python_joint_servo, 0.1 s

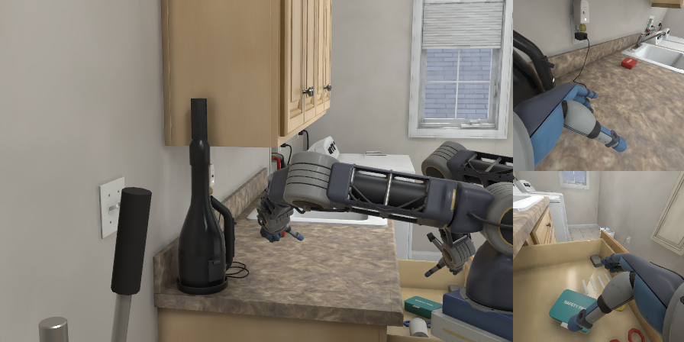R joints -2 81 -31 92 19 -31 91, 783 -400 156, 69 4 -72, 5 -100 0, 81, tips 13 -19 99, 18 97 99, 3 98 101, -11 99 97. L joints 49 79 64 83 -45 13 37, 865 150 338, 11 -78 -62, -96 -24 12, 60, tips 13 11 103, 13 -87 104, 5 -37 62, -9 -34 55. Torso joints 692. Camera -393 1073 776, 83 -54 -16, -55 -84 0
right.servo_j([-0.043, 1.411, -0.545, 1.607, 0.329, -0.544, 1.588])
right.gripper.move(0.081)
right.move_thumb(0.013, -0.019, 0.099)
right.move_index(0.018, 0.097, 0.099)
right.move_middle(0.003, 0.098, 0.101)
right.move_ring(-0.011, 0.099, 0.097)
left.servo_j([0.862, 1.376, 1.121, 1.448, -0.792, 0.226, 0.652])
left.gripper.move(0.060)
left.move_thumb(0.013, 0.011, 0.103)
left.move_index(0.013, -0.087, 0.104)
left.move_middle(0.005, -0.037, 0.062)
left.move_ring(-0.009, -0.034, 0.055)
torso.move(0.692)

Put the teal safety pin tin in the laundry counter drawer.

right.servo_j([-0.054, 1.291, -0.561, 1.692, 0.269, -0.519, 1.592])
right.move_thumb(0.013, -0.019, 0.098)
right.move_index(0.018, 0.098, 0.099)
right.move_middle(0.004, 0.098, 0.100)
right.move_ring(-0.011, 0.098, 0.097)
left.move_thumb(0.013, 0.010, 0.103)
left.move_index(0.013, -0.089, 0.104)
